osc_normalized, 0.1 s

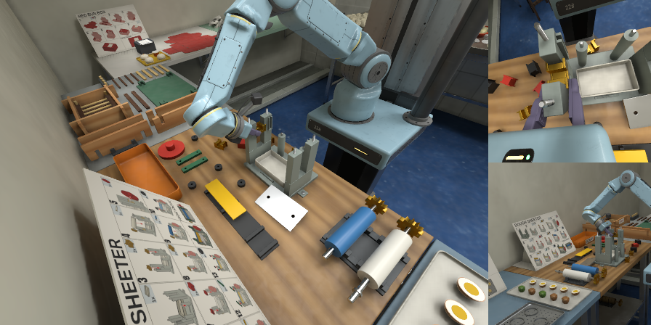R 477 -69 139, -78 0 -63, 0 100 0, 27. Base. Camera 815 343 539, -41 -58 -70, -78 62 -6

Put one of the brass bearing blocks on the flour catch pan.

[-0.001, -0.001, -0.072, 0.000, 0.000, 0.000, 1.00, 0.000, 0.000, 0.000]
